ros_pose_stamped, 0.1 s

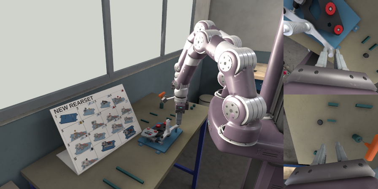R 340 -350 100, 0 0 -100, 100 0 0, 33. L 300 -94 79, 0 0 -100, 18 -98 0, 25. Base. Camera 216 825 623, 29 -87 -39, -95 -32 0
right_pose: {position: {x: 0.3405, y: -0.3502, z: 0.1004}, orientation: {x: -0.706, y: -0.708, z: 0.000, w: 0.001}}
right_gripper: {position: 0.0326}
left_pose: {position: {x: 0.2997, y: -0.0937, z: 0.0793}, orientation: {x: -0.996, y: -0.090, z: 0.001, w: 0.001}}
left_gripper: {position: 0.0246}
base: {forward: 0.0000, left: 0.0000, turn_left: 0.000}

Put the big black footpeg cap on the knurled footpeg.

right_pose: {position: {x: 0.3397, y: -0.3486, z: 0.1014}, orientation: {x: -0.697, y: -0.717, z: 0.000, w: 0.002}}
left_pose: {position: {x: 0.2996, y: -0.0942, z: 0.0829}, orientation: {x: -0.996, y: -0.089, z: 0.001, w: 0.001}}
base: {forward: -0.0001, left: 0.0001, turn_left: 0.000}
